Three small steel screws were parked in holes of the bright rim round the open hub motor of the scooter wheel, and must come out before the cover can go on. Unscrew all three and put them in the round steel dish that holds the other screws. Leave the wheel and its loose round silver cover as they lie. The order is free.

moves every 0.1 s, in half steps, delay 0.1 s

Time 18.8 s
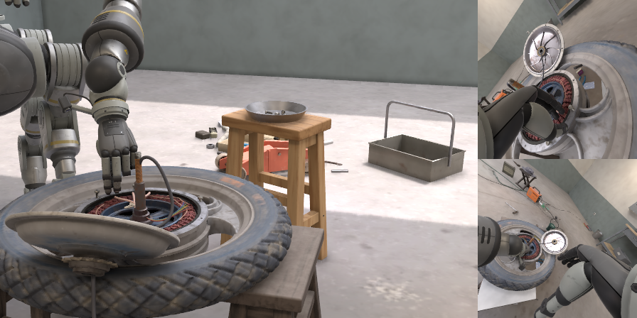C518 R403517528500600500549500413081t513490603i518589604m503590605r489590602l476588586e322511557 L445595502500600500469500595013t512474604i520448605m505448605r491466555l482467550e438510591

L457500478
L468498487
L486498494
hold
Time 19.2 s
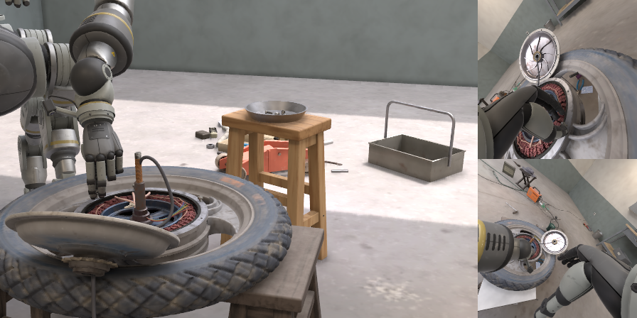C518 R403517528500600500549500413081t513490603i518589604m503590605r489590602l476588586e322511557 L439595497500600500469500595016t511477605i520448605m505448605r491466555l482467550e435512587

R500500500 Lt502496499
Lt501495499
hold
hold
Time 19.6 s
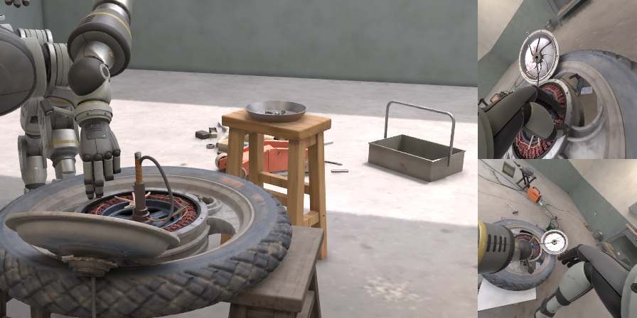C518 R403517528500600500549500413081t513490603i518589604m503590605r489590602l476588586e322511557 L438595496500600500469500595015t513475605i520448605m505448605r491466555l482467550e435512587

Lt500496500
Lt499496500
hold
hold
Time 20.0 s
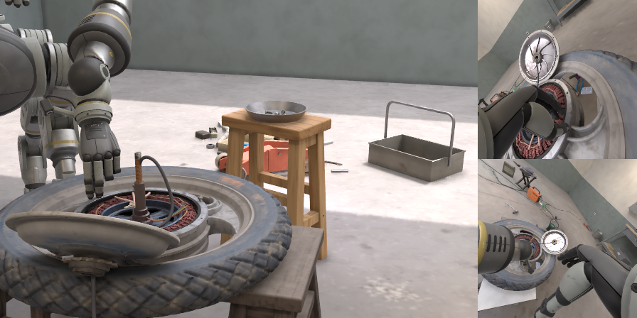C518 R403517528500600500549500413081t513490603i518589604m503590605r489590602l476588586e322511557 L438595496500600500469500595014t514474605i520448605m505448605r491466555l482467550e435512587

Lt498496499
hold
L501500502
L500500509t497496498
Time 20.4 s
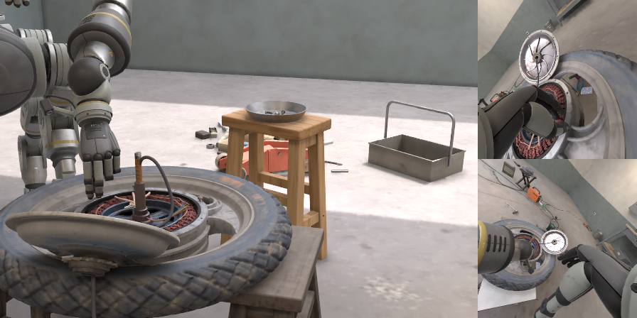C518 R403517528500600500549500413081t513490603i518589604m503590605r489590602l476588586e322511557 L438595496500600500469500595013t514473605i520448605m505448605r491466555l482467550e435512587

L500502513
L504508512
L506508508500510500500t498500499
L504504503500540500500t499501500
